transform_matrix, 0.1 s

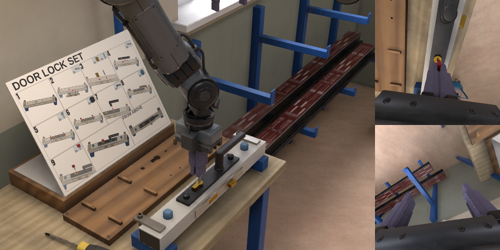R 546 -24 1225, 0 0 -100, 0 100 0, 94. L 139 369 1016, 1 0 -100, -94 -35 -1, 5. Base. Camera -653 919 1719, 71 -47 -52, -55 -83 0
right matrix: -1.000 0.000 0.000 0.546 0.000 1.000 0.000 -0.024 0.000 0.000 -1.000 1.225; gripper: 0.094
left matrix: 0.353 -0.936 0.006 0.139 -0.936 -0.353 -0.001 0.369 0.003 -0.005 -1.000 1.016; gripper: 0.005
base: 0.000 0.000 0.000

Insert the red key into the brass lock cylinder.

right matrix: -1.000 0.000 0.000 0.547 0.000 1.000 0.000 -0.024 0.000 0.000 -1.000 1.226
left matrix: 0.352 -0.936 0.006 0.139 -0.936 -0.352 -0.001 0.369 0.003 -0.005 -1.000 1.013; gripper: 0.000
